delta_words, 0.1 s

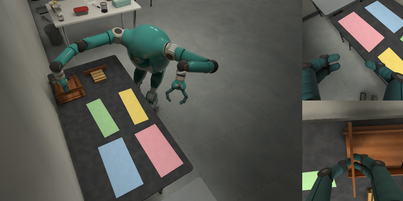R -568 1044 901, -1 100 1, -49 -2 87, 0, tips 0 -9 144, 12 7 146, -12 8 146. L 197 948 750, -13 82 -56, -98 0 22, 56, tips 0 37 134, 12 -36 136, -12 -36 136. Base. Camera 1136, 3 78 62, 100 -4 0

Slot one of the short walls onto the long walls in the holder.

R left 1 down 5 near 2 tipaway 1t500527484i500479488m500479489 Lt500501500i500500499m500500500 B500500500
